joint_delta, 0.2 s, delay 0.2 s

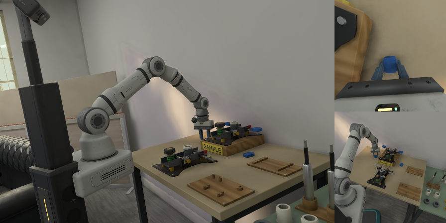R joints 16 55 80 0 45 -19, 676 -172 14, 0 0 -100, -4 100 0, 35. Torso joints 544. Base. Camera -601 -961 417, 77 63 -13, 61 -78 -14

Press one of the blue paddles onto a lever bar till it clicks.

R501448527494528469465 B500500500
